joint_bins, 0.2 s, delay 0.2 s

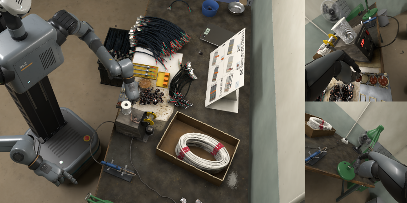R joints -6 64 -15 131 26 -49 41, 528 -266 955, 26 5 -96, 94 20 26, 0, tips 35 77 94, 30 110 120, 6 40 64, -13 37 60. L joints -23 35 -6 127 36 -60 -8, 417 290 808, 0 0 -100, -90 43 0, 0, tips 15 -42 122, 24 -52 124, 6 -44 64, -14 -43 57. Torso joints 678. Base. Camera 1079 -409 2322, -32 44 -84, 76 64 4

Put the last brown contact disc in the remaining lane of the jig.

128 128 128 128 128 128 128 0 128 128 128 128 128 128 128 128 128 128 128 128 128 128 128 128 128 128 128 0 128 130 129 128 126 129 128 129 130 128 129 129 128 128 128 128
